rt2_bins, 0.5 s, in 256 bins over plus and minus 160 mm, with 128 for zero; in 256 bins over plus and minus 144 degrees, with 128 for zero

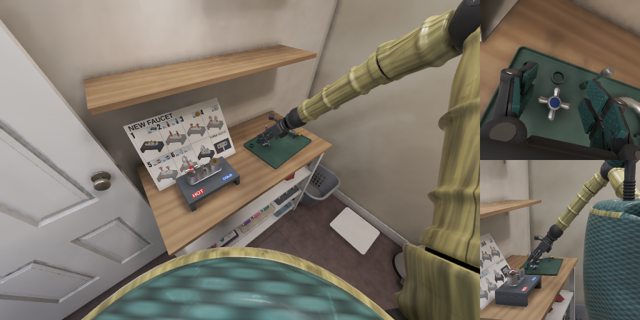R 856 -104 74, 43 48 -76, 75 -67 0, 70. Base. Head 3 46. Camera 131 4 616, 70 4 -72, 5 -100 0

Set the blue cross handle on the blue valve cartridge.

0 129 128 113 128 128 129 97 128 128 128 128 128
